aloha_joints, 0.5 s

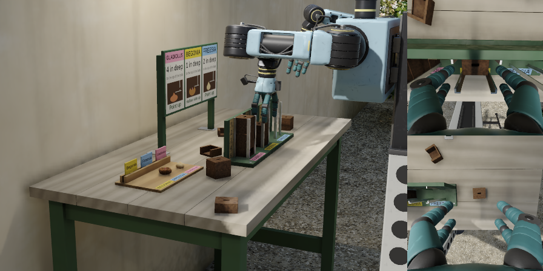R joints 87 105 -70 137 -85 88 -57, 351 -369 239, 26 0 -97, 0 -100 0, 74, tips 19 -45 131, 19 45 131, -19 45 131, -19 -45 131. L joints 93 9 -99 102 -91 81 3, 370 -50 120, 4 0 -100, 0 -100 0, 70, tips 19 43 131, 19 -43 131, -19 -56 131, -19 55 131. Torso joints 708. Base. Camera -214 1718 498, 41 -88 -24, -91 -42 0
[1.626, 0.165, -1.727, 1.787, -1.588, 1.414, 0.055, 0.63, 0.019, 0.043, 0.131, 0.019, -0.043, 0.131, -0.019, -0.056, 0.131, -0.019, 0.055, 0.131, 1.515, 1.824, -1.220, 2.385, -1.491, 1.541, -0.999, 0.67, 0.019, -0.045, 0.131, 0.019, 0.045, 0.131, -0.019, 0.045, 0.131, -0.019, -0.045, 0.131, 0.708, 0.000, 0.000, 0.000]

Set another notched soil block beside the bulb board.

[1.739, 0.342, -1.571, 1.879, -1.434, 1.578, -0.539, 0.53, 0.019, 0.041, 0.131, 0.019, -0.041, 0.131, -0.019, -0.043, 0.131, -0.019, 0.044, 0.131, 1.515, 1.823, -1.219, 2.386, -1.492, 1.541, -0.998, 0.67, 0.019, -0.046, 0.131, 0.019, 0.045, 0.131, -0.019, 0.046, 0.131, -0.019, -0.045, 0.131, 0.708, 0.000, 0.000, 0.000]
